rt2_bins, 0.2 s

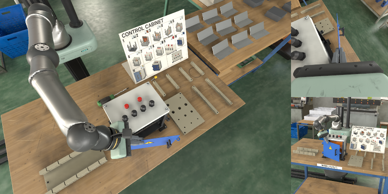R 834 124 196, 26 62 -74, 92 -39 0, 2. Base. Camera 933 76 750, -40 26 -88, 52 85 2

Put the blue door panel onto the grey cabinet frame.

0 128 129 127 130 127 128 216 128 128 128
